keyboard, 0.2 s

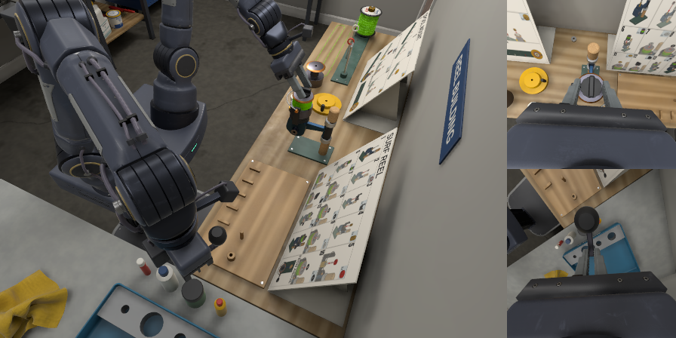R -102 517 202, 0 100 0, 63 0 -78, 9. L 156 576 741, 55 80 -25, -42 0 -91, 41. Base. Camera 802, 1 79 61, 100 -2 0

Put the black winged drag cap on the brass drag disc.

R> x9 L> z10
